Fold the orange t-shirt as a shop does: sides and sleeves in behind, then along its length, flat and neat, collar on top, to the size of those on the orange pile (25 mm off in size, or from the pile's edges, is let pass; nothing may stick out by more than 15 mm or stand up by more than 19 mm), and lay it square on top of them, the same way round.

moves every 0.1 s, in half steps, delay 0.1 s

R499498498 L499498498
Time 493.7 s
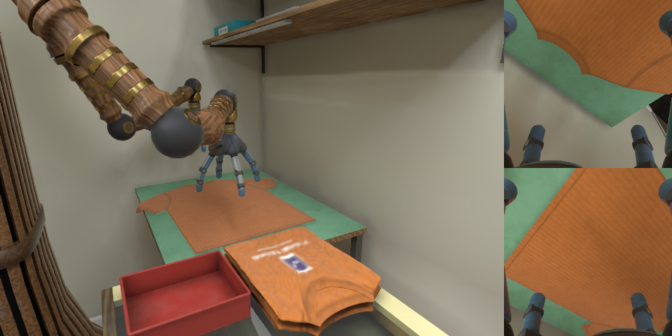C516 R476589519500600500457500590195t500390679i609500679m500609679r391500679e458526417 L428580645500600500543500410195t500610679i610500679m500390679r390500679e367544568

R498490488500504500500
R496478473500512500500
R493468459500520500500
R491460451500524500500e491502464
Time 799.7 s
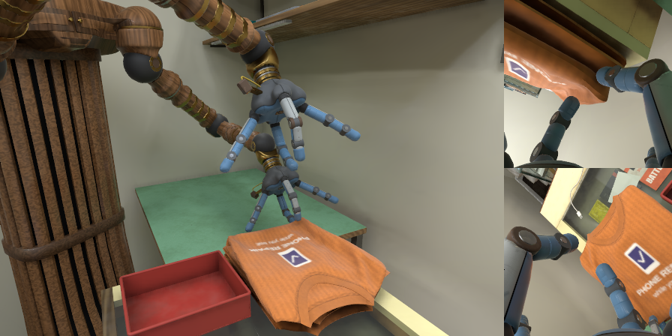C516 R521541411526581447488557581038t500471679i646500657m500529679r354500658e436451374 L529605475531569435493570571038t500528679i645500658m500470679r354500658e457551612

Lt500502501
L496498501
Lt500502501
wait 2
L491496515
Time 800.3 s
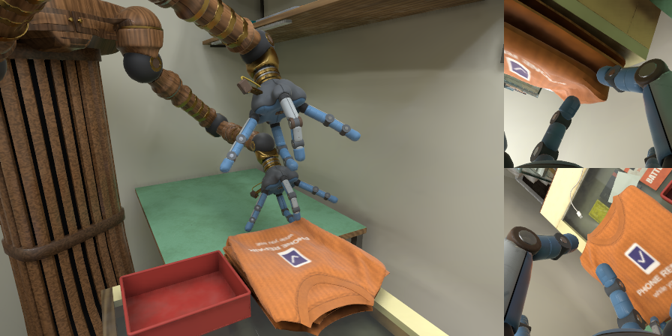C516 R521541411526581447488557581038t500471679i646500657m500529679r354500658e436451374 L529605475531569435493570571038t500529679i645500658m500471679r354500658e456551612

L487494529
L489488530t500502500
L491484523501500502500t500500499
L493476514505500503500t500499499
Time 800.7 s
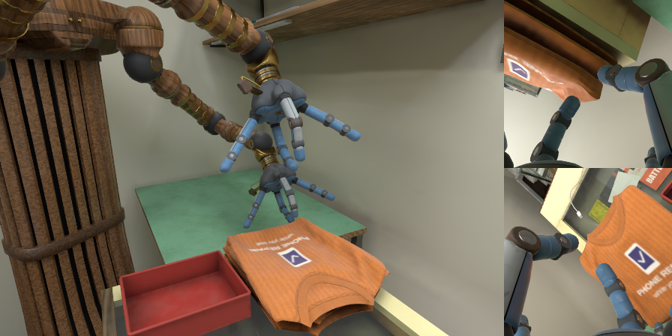C516 R521541412526581447488557581038t500471679i646500657m500529679r354500658e436451374 L527603481531569435493570571040t500530679i645500658m500471679r354500658e453548617

L499470508508500504500
L503462503508500504500t500499500
L501456502508502504500
L501454502508500504500
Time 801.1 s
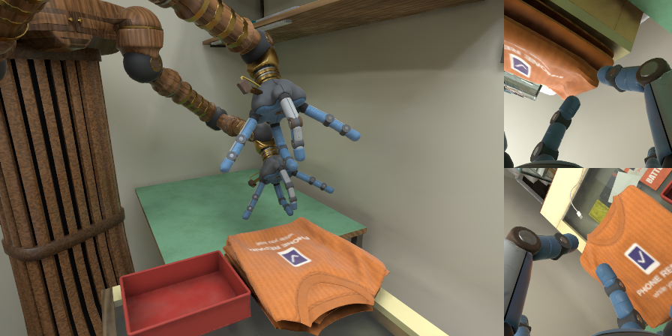C516 R521541411526581447488557581038t500471679i646500657m500529679r354500658e436451374 L527597483529574439491566575038t500529679i645500658m500471679r354500658e459542618

L500458500507500502500
L498474501
hold
L499498498
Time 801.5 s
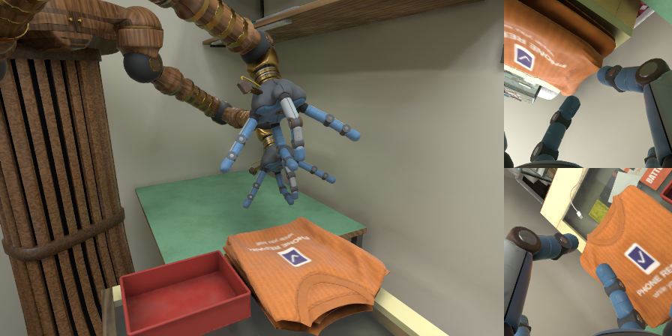C516 R521541411526581447488557581038t500471679i646500657m500529679r354500658e436451374 L528590483528577442490562577038t500529679i645500658m500471679r354500658e462538618

hold
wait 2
L503494500503506500500t500506500m500494500
L507488499507512499500t500512500m500488500
L512484498510514500500t500516500m500484500
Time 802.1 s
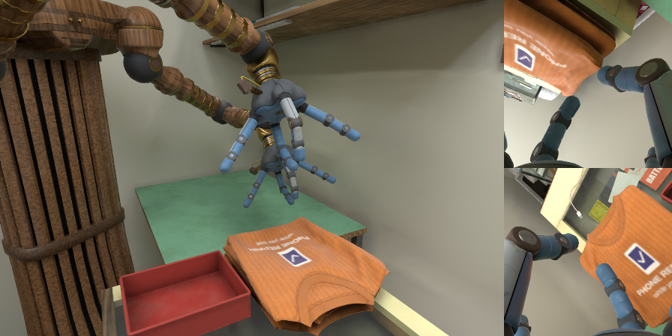C516 R521541411526581447488557581038t500471679i646500657m500529679r354500658e436451374 L529590483526577442492561579044t500532679i645500658m500469678r354500658e466534618

L515484496510514500500t500517500m500482500e548452489
L515484496509516498500t500517500m500481500e547450487
L515482496509518498500t500517500m500481500e544454484
L517482496512518498500t500517500m500481500
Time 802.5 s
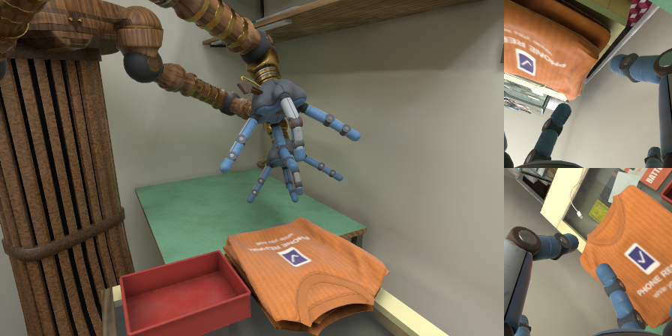C516 R521541411526581447488557581038t500471679i646500657m500529679r354500658e436451374 L532587483520581445502556583088t500554679i645500658m500447679r354500658e475524616

L519484495512518498500t500513500m500486500
L519486492512520498500
L521484491513520500500
L521486491513520500500
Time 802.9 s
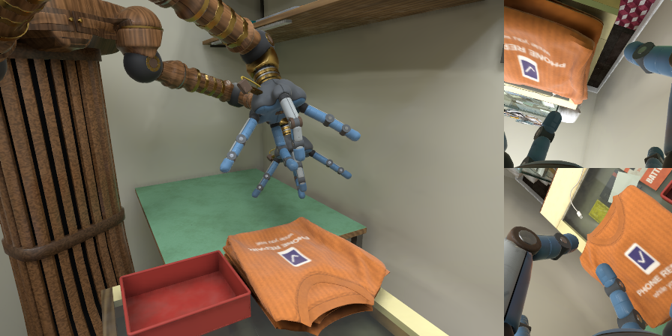C516 R521541411526581447488557581038t500471679i646500657m500529679r354500658e436451374 L537584482513586450515548586119t500569679i645500658m500431679r354500658e485515611

L522488489513520497500
L522488489513522497500
L523488487514522499500
L524490485514522499500
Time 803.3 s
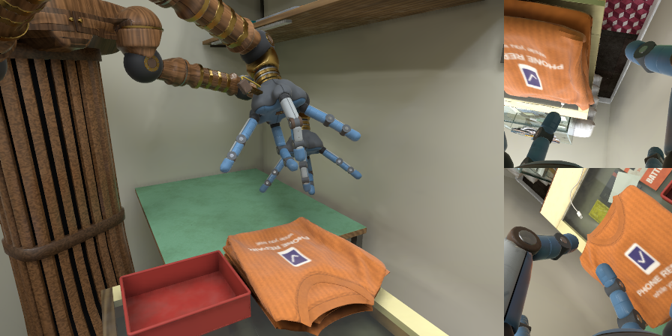C516 R521541411526581447488557581038t500471679i646500657m500529679r354500658e436451374 L542582480506590457530539587120t500570679i645500658m500430679r354500658e493508603

L523492484514522499500
L524494485512524498500e539476447
L524496482510524500500e533482452
L524498482506524501500e531494449
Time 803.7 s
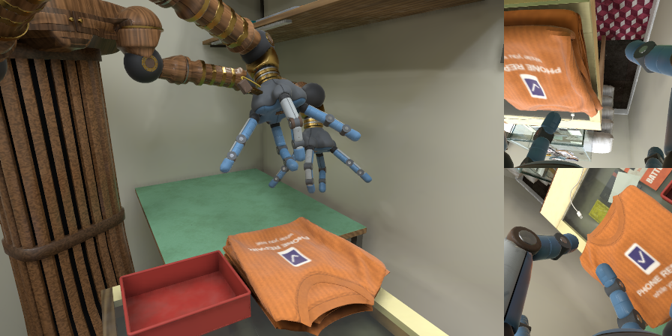C516 R521541411526581447488557581038t500471679i646500657m500529679r354500658e436451374 L548581477500594465546531583120t500570679i645500658m500430679r354500658e501502593

L526498481504526502500e528500449
L527500483504526502500e526504447
L526502478504526502500e527504442
L528502477501526502500e527502439
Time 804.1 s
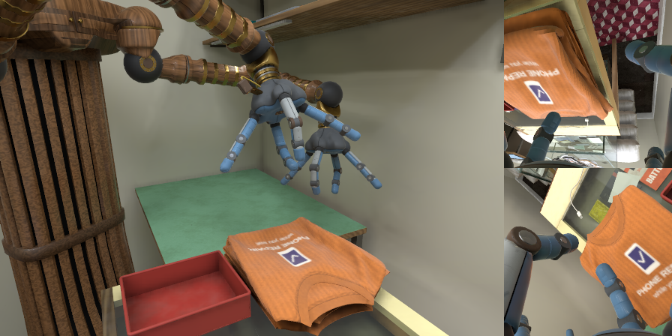C516 R521541411526581447488557581038t500471679i646500657m500529679r354500658e436451374 L554581473492595469561529574120t500570679i645500658m500430679r354500658e506502582

L527502476501526502500e524504438
L527502476503524500500
L525504474504524502500
L528506474504524502500
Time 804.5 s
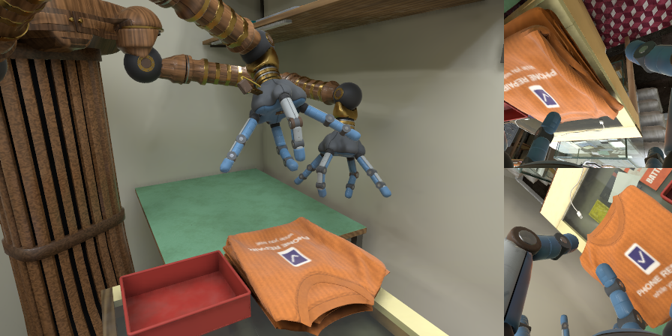C516 R521541411526581447488557581038t500471679i646500657m500529679r354500658e436451374 L560582468484595473574530561120t500570679i645500658m500430679r354500658e511503570

L527506473503522500500
L524506472503520500500
L522508474503520500500
L522508474503520500500
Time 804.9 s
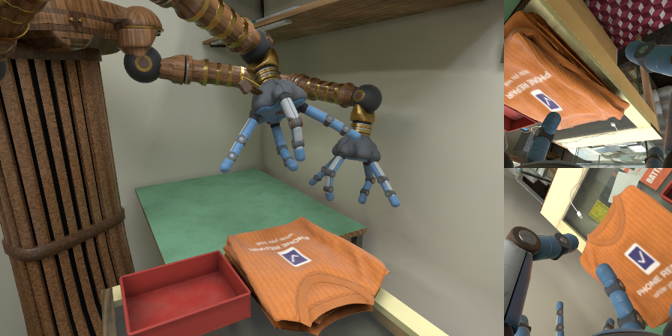C516 R521541411526581447488557581038t500471679i646500657m500529679r354500658e436451374 L566584462478595478583530548120t500570679i645500658m500430679r354500658e514504555

L522508474503520500500e511498416
L521508475503520500500
L519508476502518499500
L518508478502516499500
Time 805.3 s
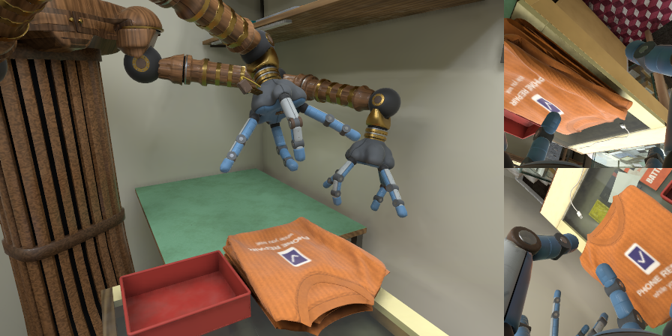C516 R521541411526581447488557581038t500471679i646500657m500529679r354500658e436451374 L572587457473595484589531535120t500570679i645500658m500430679r354500658e516504540

L515506480503512500500
L505504488502506499500
hold
hold
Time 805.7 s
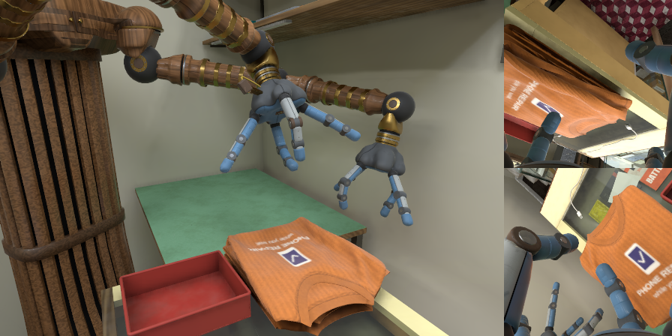C516 R521541411526581447488557582038t500471679i646500657m500529679r354500658e436451374 L575589454472595486591531528120t500570679i645500658m500430679r354500658e516504532

hold
L497496500
Lt500506502i496500503m500494502r505500504
Lt500515503i485500511m500481503r516500512
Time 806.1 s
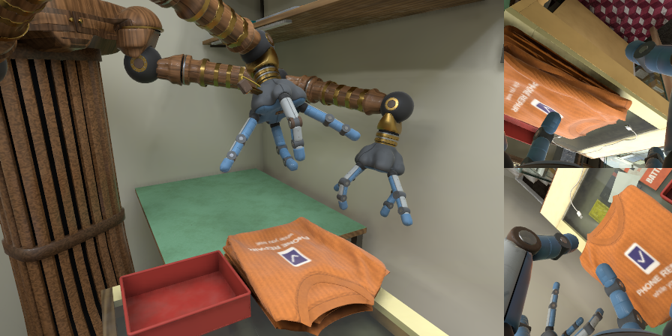C516 R521541412526581447488557581038t500471679i646500657m500529679r354500658e436451374 L575588454472595486591531528120t500570679i645500659m500430679r354500658e516504532

Lt500527502i473500516m500470501r528500517
Lt500532498i477500512m500468498r530500516
Lt500521498i482500507m500478497r521500510
Lt500511498i491500503
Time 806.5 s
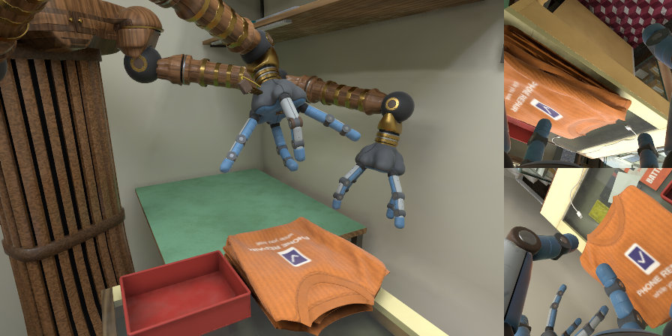C516 R521541411526581447488557581038t500471679i646500657m500529679r354500658e436451374 L575588454472595486591531528187t500603680i616500677m500397680r384500676e516504532

Lt500506499
hold
Rm500501500 Lt500500499
Rt500489504i495500504m500512504r505500504
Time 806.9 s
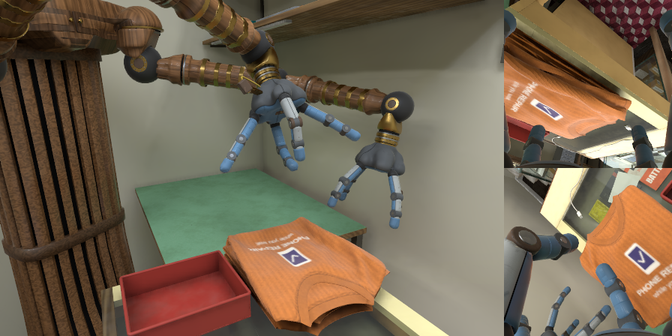C516 R521541411526581447488557581038t500471679i646500657m500529679r354500658e436451374 L575588454472595486591531528195t500612679i610500679m500391679r390500679e516504532

Rt500463508i484500512m500538507r516500512 Lt500499500
Rt500442504i472500517m500563503r528500517
Rt500439496i470500516m500566495r530500516
Rt500457493i479500510m500546493r521500510
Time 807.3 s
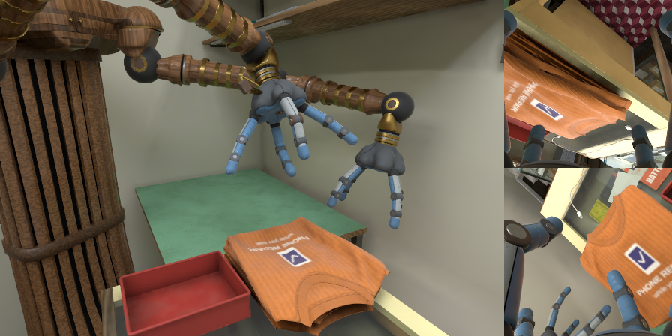C516 R521541411526581447488557581133t500423686i625500672m500576686r375500672e436451374 L575588454472595486591531528195t500610679i610500679m500391679r390500679e516504532

Rt500477494m500523494
Rt500489497
hold
Rt500499499
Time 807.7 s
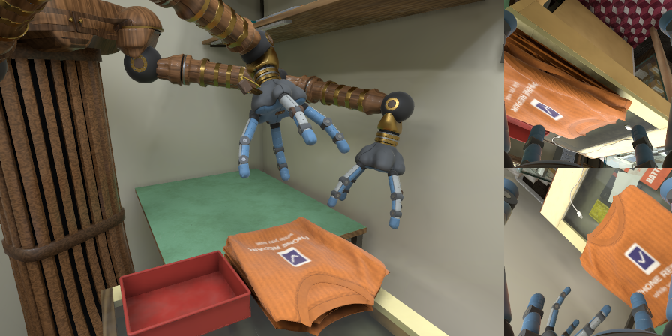C516 R521541411526581447488557581195t500389679i610500679m500609679r390500679e436451374 L575588454472595486591531528195t500610679i610500679m500391679r390500679e516504532

R494498499t500508500i497500500m500497500r503500500 L494496499500502500500t500497500i497500500m500503500r503500500
R489504506504504499500t500513500i491500500m500492500r509500500 L486494501502506499500t500491500i491500500m500509500r509500500
R482512512508506501500t500512500i488500500m500488500r512500500 L475492505502508496500t500488500i488500500m500512500r512500500
R476518518511508501500t500509500i488500500m500489500r512500500 L471490509501510494500t500490500i489500500m500511500r511500500
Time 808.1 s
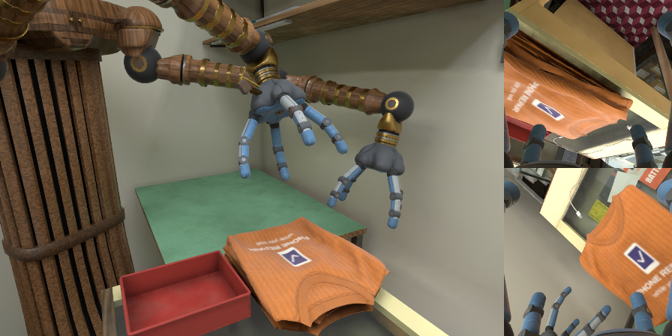C516 R520542412525582449490555583185t500399679i603500679m500603679r397500679e436452374 L574588454473595488592530526186t500603679i603500679m500397679r397500679e516504535

R474518522511510501500t500506500i488500500m500489500r512500500e503518495 L468488508499512496500t500493500i489500500m500511500r511500500
R474520522514510501500t500505500i488500500m500489500r512500500e502518493 L465486508499512496500t500495500i489500500m500511500r511500500
R472522523515510503500t500505500i488500500m500489500r512500500e501520492 L464486509501514494500t500495500i489500500m500511500r511500500e501488523
R469524523515512503500t500506500i488500500m500489500r512500500 L461486509501514494500t500494500i489500500m500511500r511500500e501488523
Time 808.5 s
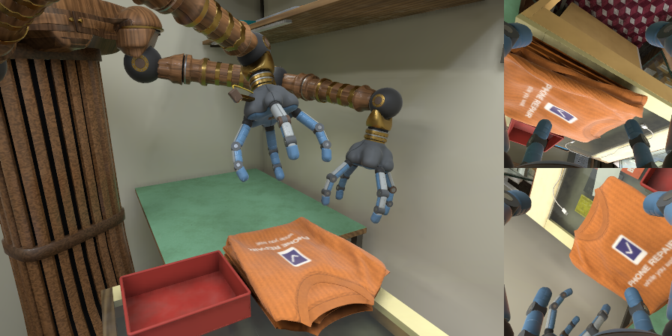C516 R514547417520587455495547588161t500408679i588500679m500589679r412500679e436455372 L567586456476596490595526517162t500593679i589500679m500412679r411500679e516502544

R469524525517512502500t500507500i488500500m500489500r512500500 L459484507501514494500t500492500i489500500m500511500r512500500e499488524
R468524527517512502500t500508500i488500500m500489500r512500500 L458484509501516494500t500492500i489500500m500511500r512500500
R466526525517512502500t500509500i488500500m500489500r512500500 L458484509499516496500t500491500i489500500m500512500r512500500
R465528526517514502500t500509500i490500500m500489500r510500500 L458484512499516496500t500491500i488500500m500512500r512500500
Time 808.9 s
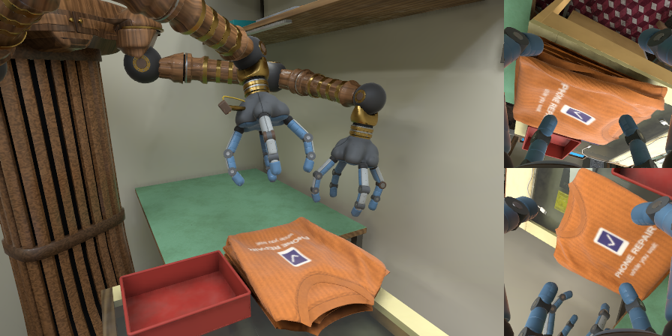C516 R508552423515592464503536593139t500417679i573500679m500576679r427500679e435460369 L559583458480598493598521506139t500584679i576500679m500425679r425500679e516499552

R466528528517514502500t500509500i495500500m500495500r505500500 L456484510501516494500t500491500i495500500m500505500r505500500
R466528528518512503500t500509500i496500500m500495500r503500500 L456484510499518493500t500491500i495500500m500505500r505500500
R465528526518512503500t500510500i498500500m500496500r502500500e493530482 L456484510499518493500t500491500i497500500e497486518
R466528525517512502500t500501500i495500500m500495500r505500500e493528482 L455484508501516494500t500500499
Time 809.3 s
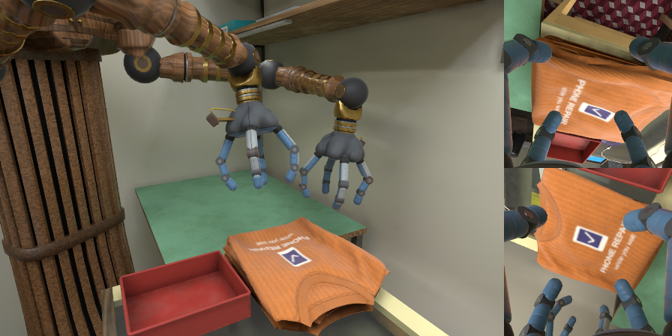C516 R501559430511596475512524596119t500429679i566500679m500567679r434500679e434466365 L550580461485599494599515494119t500572679i567500679m500434679r434500679e515496559

R468526527517512502500t500506499i488500498m500487498r512500498e493532482 L458484509501516494500t500495499i488500498m500511498r511500498
R468526527518512503500t500504500i501500500m500499500r499500500e492536481 L459486510501516494500t500495500i499500500m500501500r501500500
R469524525517512502500t500508499i495500499m500494499r505500499 L459486510501514494500t500494500i494500499m500505499r505500499
R468524524517512502500t500501501i506500501m500506501r494500501 L461486509501514494500i505500501m500495501r495500501
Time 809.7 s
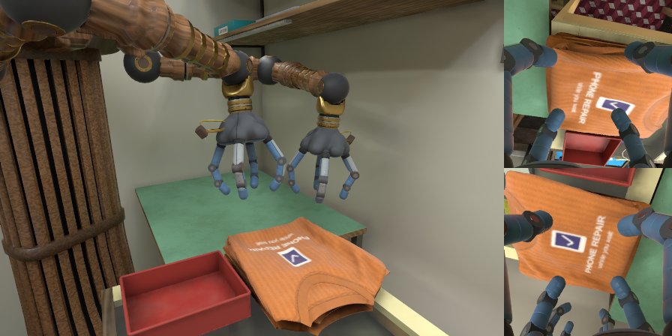C516 R494565436508599486521512597105t500435679i560500678m500560679r440500678e432472361 L542577463489599496598510482107t500566679i561500678m500439678r439500678e514493564

R469524523517512502500t500499500 L462486508502514496500
R472522520514510501500 L465486508502514496500
R474520519511510501500m500502500 L467488507499512496500
R476518518511508501500e492522491 L469490507499510496500
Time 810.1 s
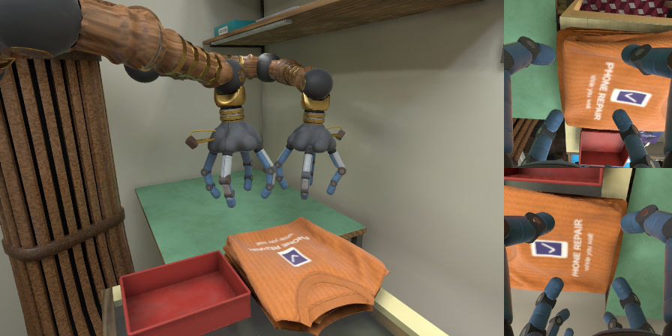C516 R489570442506600496529502596109t500435679i564500679m500564679r436500679e430479357 L535575465493600497596506472109t500564679i564500679m500436679r436500679e513491568

R479516515511506501500 L474492506500510497500e500488503
R486508509 L483494504502506499500e502490493
R494502502503502500500
hold
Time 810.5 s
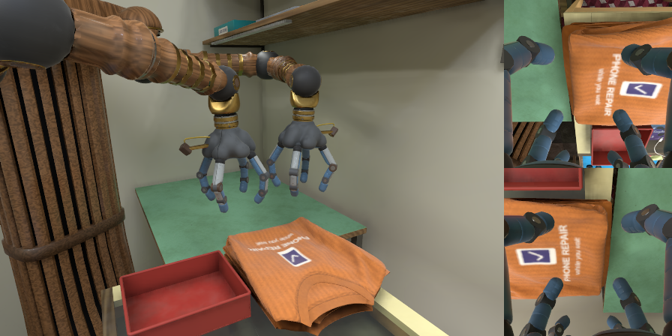C516 R485573445505600502533496594110t500435679i564500679m500564679r436500679e429481356 L531574466495600498594504466109t500564679i565500679m500436679r436500679e513489569

R497498500
R497498500t500503500i497500500m500497500r503500500 Lt500498501i497500500m500503500r503500500
R497502500t500508500i491500500m500491500r509500500 L495502497t500492501i491500500m500509500r509500500
R500508500t500512500i488500500m500488500r512500500 L494506492t500488500i488500500m500512500r512500500
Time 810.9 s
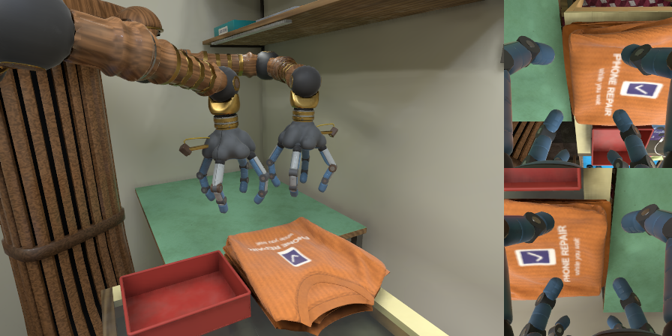C516 R486574445505600502534496594107t500437679i563500679m500563679r437500679e429481356 L531574466495600498594504467107t500563679i563500679m500437679r437500679e513489569

R501512502t500512500i488500500m500487500r512500500 L492510491t500487500i487500500m500512500r512500500
R503514503t500512500i487500500m500487500r513500500 L492512491t500487500i487500500m500513500r513500500
R504514502t500512500i487500500m500487500r513500500 L492514491t500487500i487500500m500513500r513500500
R504514502t500512500i487500500m500487500r513500500 L492514491t500487500i487500500m500513500r513500500
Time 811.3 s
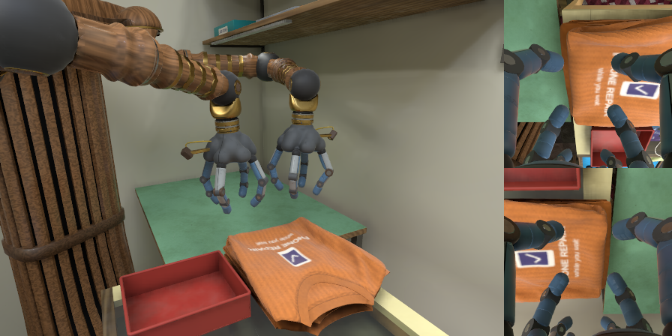C516 R486577445505600502534496594075t500452679i548500679m500548679r452500679e430484357 L530577465495600498594504467075t500547679i548500679m500452679r452500679e513491567

R503514503t500512500i487500499m500487499r513500499 L491514492t500487500i487500500m500513500r513500500
R501516502t500512500i487500499m500487499r513500499 L491516492498500501500t500487500i487500500m500513500r513500500
R501518502502500499500t500512500i487500500m500487500r513500500 L492516491t500487499i486500499m500513499r513500499
R503518503t500512500i488500500m500488500r512500500 L492518491t500488499i486500499m500514499r514500499
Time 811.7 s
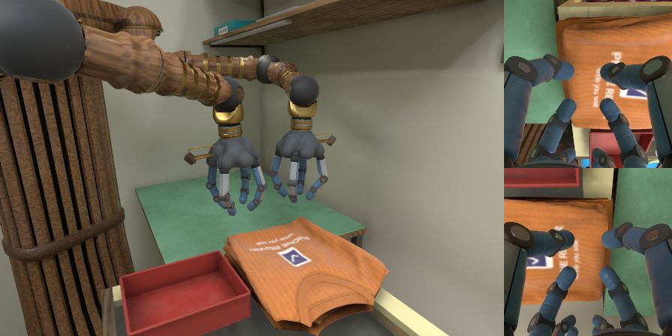C516 R488580446505600502534496594044t500468679i532500679m500532679r468500679e431487358 L529580463494600497594505466042t500530679i532500680m500468680r468500680e513494566

R504518502t500506500i495500500m500495500r505500500 L492518491t500494499i493500499m500506499r506500499
R503518503t500505498i493500497m500493497r507500497 L491518492t500496500i494500500m500505500r505500500
R500520503500500497500t500502500i498500500m500497500r502500500 L491518492t500499500i497500499m500503499r503500499e503508485
R500520503t500502499i497500499m500496499r503500499 L494518492t500494497i491500495m500510495r509500495
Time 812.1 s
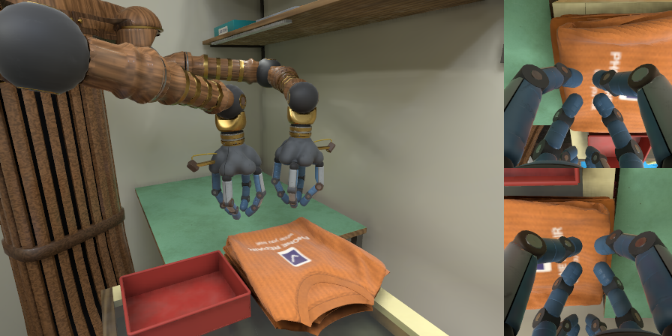C516 R489585447506600503534495594025t500478678i523500678m500522678r477500678e431490359 L527585461494600497594505467024t500521679i522500679m500477679r477500679e514496564

R501520502t500507497i490500495m500490495r510500495 L494518492t500499499i498500499m500501499r501500499
R501520502t500501501i499500501m500499501r501500501 L492520494t500495498i493500497m500506497r507500497
R501520502t500500501i499500500m500499500r501500500 L494520492t500492496i488500494m500511494r512500494
R498518501t500504498i493500497m500493497r507500497 L495520494498500501500t500488494i482500490m500517491r517500491
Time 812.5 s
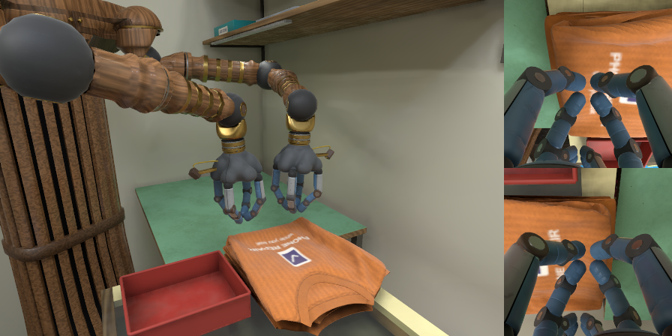C516 R490590447506600503534495594017t500481678i518500677m500518677r482500677e432493360 L527590460494600497594505466013t500516676i515500676m500483676r484500676e514499562

R498518501t500501500i501500500m500500501r499500500e503508503 L493518495t500505503i507500504m500493504r493500504
R498518501t500504498i495500498m500494498r505500498 L495518497t500505503i506500504m500494504r494500504
R498518501t500497503i505500504m500506504r495500504 L495518497t500507504i509500505m500493505r492500505
R498518501t500497502m500505502 L496516495
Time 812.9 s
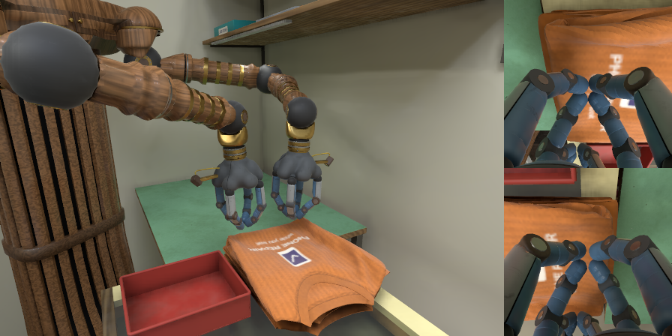C516 R490594448506600503534495594010t500484677i515500676m500514676r485500676e433495361 L526594459493600497594505466014t500517678i516500677m500483677r484500677e513503562

R499516498 L495516494t500502501
R497516500 L493516495e501506486
R498514501 L495516497
R498514501 L496514498
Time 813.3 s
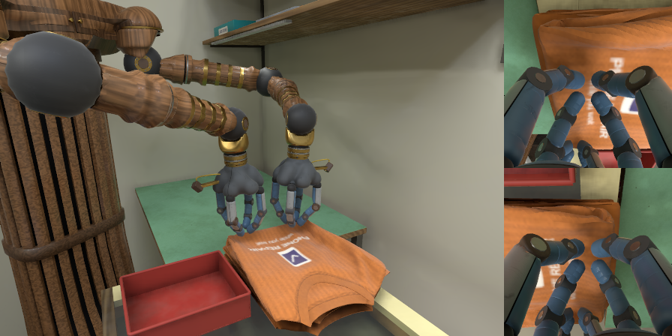C516 R491598448506600503534495594020t500480679i519500679m500520679r481500679e433497362 L526598458493600497594505466019t500520679i519500679m500480679r481500679e513504560

R496514501 L496514498
R497510500 L499510498
R497504500
L496500498
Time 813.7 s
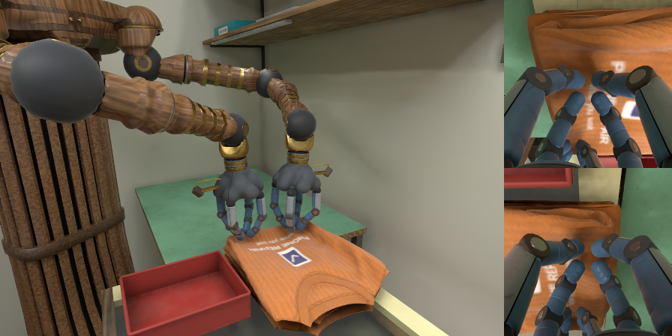C516 R491601448506600503534495594020t500480679i519500679m500520679r481500679e433499362 L526601457493600497594505466019t500520679i519500679m500481679r481500679e513506560

hold
hold
R499502498 L497502500
R499506498 L497506500
